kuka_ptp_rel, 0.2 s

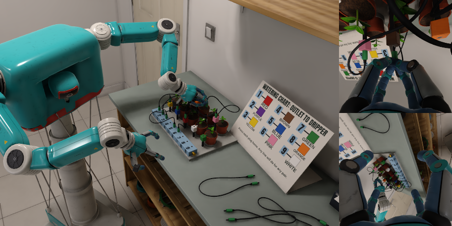R joints 60 24 -31 76 75 -80 -133, 565 -37 247, 14 63 -76, -99 7 -12, 100, tips 0 -57 124, 57 0 123, 0 57 123, -57 0 123. L joints 61 73 -85 115 23 -83 67, 505 451 165, 60 55 -58, -79 31 -53, 0, tips 0 3 122, 7 0 123, 0 -9 123, -9 0 123. Torso joints 529. Base. Camera 1094 -652 1003, -47 66 -59, 81 58 0

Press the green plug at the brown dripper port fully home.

R: GRIP(100.7)
L: PTP_REL {A1 -0.49, A2 -0.44, A3 -0.14, A4 -0.42, A5 -0.65, A6 0.11, A7 0.43}
L: GRIP(0.5)
